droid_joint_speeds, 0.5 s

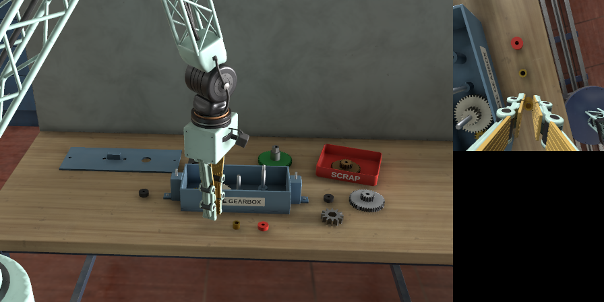R joints 48 35 127 0 18 -115, 429 -443 56, 0 0 -100, -92 39 0, 16. Torso joints 150. Base. Camera -731 -521 884, 87 3 -50, 4 -100 1

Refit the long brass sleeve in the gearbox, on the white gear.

[-0.16, -0.13, -0.28, 0.00, 0.40, 0.15, 0.93, 0.000, 0.000, 0.000, 0.000]
